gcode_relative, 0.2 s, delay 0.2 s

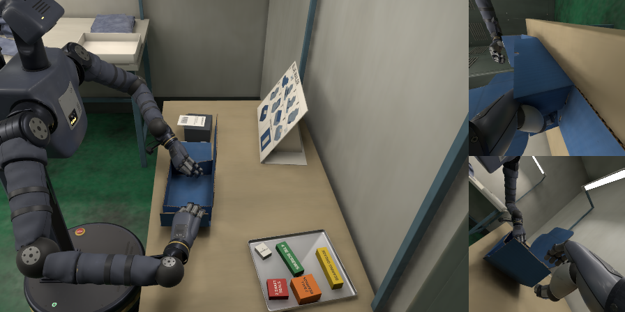R 510 -316 914, 26 67 -70, 1 72 69, 54, tips 15 12 125, 21 81 125, 4 81 125, -13 82 121, -28 83 109. L 514 37 811, 80 1 -60, -2 100 0, 7, tips 22 -42 123, 21 -55 121, 4 -74 125, -12 -87 122, -28 -89 109. Base. Camera 574 -1066 1780, 6 78 -63, 100 -4 4

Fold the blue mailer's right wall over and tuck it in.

T1 G91 G1 X1.1 Y20.3 Z-25.3 A1.1 B-0.2 C-0.1 S53.9
T2 G91 G1 X0.0 Y0.0 Z0.0 A0.0 B0.0 C0.0 S0.0
